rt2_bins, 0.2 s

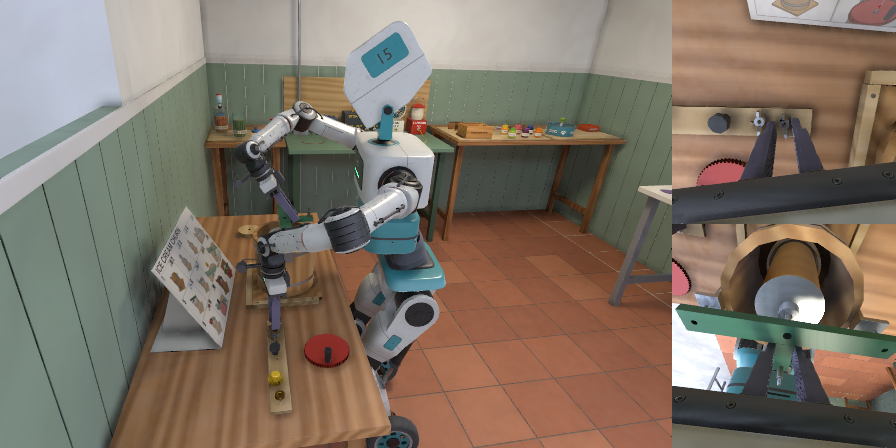R 355 27 265, -54 -6 -84, 11 -99 -1, 27. L 407 296 42, 0 0 -100, 28 -96 0, 24. Base. Camera 323 1286 823, -8 -90 -42, -100 7 4

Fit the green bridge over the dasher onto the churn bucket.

0 128 128 115 128 128 128 255 128 128 119 128 128 128 207 128 128 128
